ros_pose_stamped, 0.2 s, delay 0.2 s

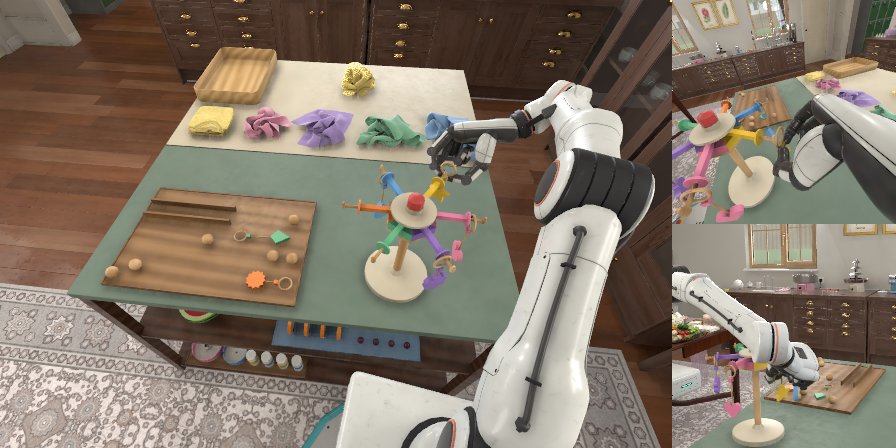R 641 63 1018, -62 31 -72, 40 91 5, 0, tips 25 53 154, 26 81 156, 9 64 89, -14 61 79, -31 59 72. Base. Camera 16 174 1588, 60 15 -79, 25 -97 0
pose: {position: {x: 0.6407, y: 0.0626, z: 1.0182}, orientation: {x: -0.181, y: -0.909, z: -0.099, w: 0.363}}
gripper: {position: 0.0000}
thumb: {thumb_x: 0.0246, thumb_y: 0.0526, thumb_z: 0.1538}
index: {index_x: 0.0259, index_y: 0.0810, index_z: 0.1562}
middle: {middle_x: 0.0094, middle_y: 0.0637, middle_z: 0.0888}
ring: {ring_x: -0.0143, ring_y: 0.0612, ring_z: 0.0792}
little: {little_x: -0.0312, little_y: 0.0593, little_z: 0.0719}
base: {forward: 0.0000, left: 0.0000, turn_left: 0.000}

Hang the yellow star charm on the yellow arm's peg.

pose: {position: {x: 0.6135, y: 0.0741, z: 1.0052}, orientation: {x: -0.179, y: -0.908, z: -0.103, w: 0.365}}
thumb: {thumb_x: 0.0257, thumb_y: 0.0609, thumb_z: 0.1509}
index: {index_x: 0.0268, index_y: 0.0730, index_z: 0.1520}
middle: {middle_x: 0.0094, middle_y: 0.0635, middle_z: 0.0891}
ring: {ring_x: -0.0145, ring_y: 0.0616, ring_z: 0.0789}
little: {little_x: -0.0304, little_y: 0.0589, little_z: 0.0724}
base: {forward: 0.0001, left: 0.0001, turn_left: 0.000}
